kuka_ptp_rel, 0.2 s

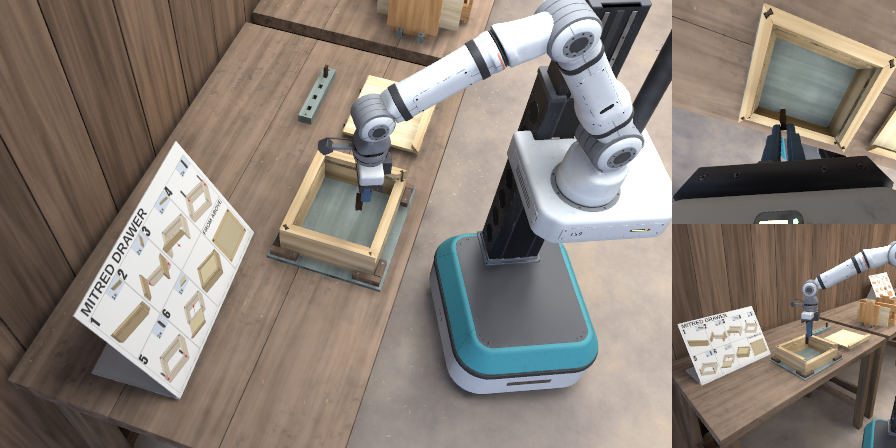R joints 80 27 91 0 62 11, 154 -551 182, 0 1 -100, -100 2 0, 8. Torso joints 440. Base. Camera 1033 -730 1303, -58 8 -81, 9 100 3

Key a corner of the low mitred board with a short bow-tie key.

PTP_REL {A1 -4.76, A2 0.39, A3 -0.82, A4 0.36, A5 0.53, A6 -7.17}
GRIP(0.0)
